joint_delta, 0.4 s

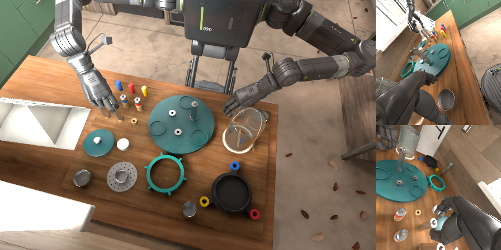R joints 123 72 -111 101 111 -57 -21, 495 -322 143, 0 0 -100, 70 71 0, 37, tips 15 21 125, 24 73 125, 6 73 125, -10 41 66, -21 39 60. L joints 80 67 -75 134 85 -57 -1, 356 145 63, 0 0 -100, -39 92 0, 96, tips 15 12 123, 21 -106 124, 4 -106 125, -13 -107 122, -28 -104 102. Torso joints 206. Base. Camera 828 25 755, -44 -8 -89, -21 98 1

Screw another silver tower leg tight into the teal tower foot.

R465507493510484539493485t500508500i500492500m501492500r500500500l501500499 B500500500
